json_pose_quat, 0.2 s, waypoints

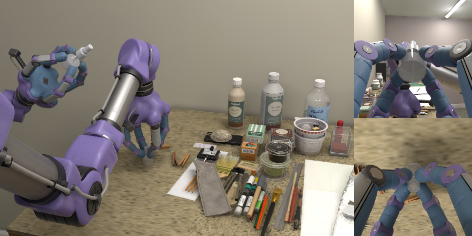R 699 -232 41, 12 1 -99, 67 74 9, 15, tips 0 -15 179, 17 0 178, 0 19 179, -18 0 179. L 660 -54 288, -10 -82 57, -65 49 58, 33, tips 0 25 178, 27 0 178, 0 -27 179, -26 0 178. Camera -239 -602 601, 87 26 -42, 28 -96 -2
{"right": {"position": [0.699, -0.232, 0.041], "rotation": [0.053, 0.361, 0.931, 0.028], "gripper": 0.015, "thumb": [0.000, -0.015, 0.179], "index": [0.017, 0.000, 0.178], "middle": [0.000, 0.019, 0.179], "ring": [-0.018, 0.000, 0.179]}, "left": {"position": [0.660, -0.054, 0.288], "rotation": [0.838, 0.417, -0.203, 0.289], "gripper": 0.033, "thumb": [0.000, 0.025, 0.178], "index": [0.027, 0.000, 0.178], "middle": [0.000, -0.027, 0.179], "ring": [-0.026, 0.000, 0.178]}}

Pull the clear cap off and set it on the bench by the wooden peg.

{"right": {"position": [0.698, -0.231, 0.040], "rotation": [0.054, 0.361, 0.931, 0.029], "gripper": 0.000, "thumb": [-0.001, -0.007, 0.175], "index": [0.005, 0.000, 0.172], "middle": [0.000, 0.006, 0.172], "ring": [-0.005, 0.001, 0.172]}, "left": {"gripper": 0.018, "thumb": [0.000, 0.003, 0.166], "index": [-0.004, 0.001, 0.160], "middle": [0.002, 0.004, 0.161], "ring": [0.005, 0.000, 0.160]}}
